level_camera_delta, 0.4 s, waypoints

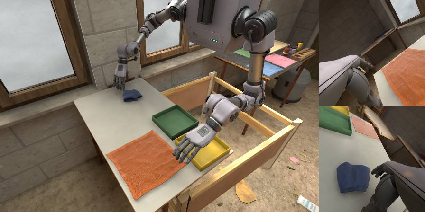R -243 668 1079, -2 99 14, -17 13 -98, 96, tips 15 -12 123, 26 106 124, 5 106 125, -16 106 122, -40 102 103. L 110 600 449, -27 95 -16, 81 31 50, 96, tips 15 12 123, 26 -105 124, 5 -106 125, -16 -106 122, -40 -102 103. Base. Camera 759, 0 63 78, 100 0 0

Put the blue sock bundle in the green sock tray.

R548490458486446494500t500500500i500500500m500500500r500500500l500500500 L500500500t500500500i500500500m500500500 B500500500
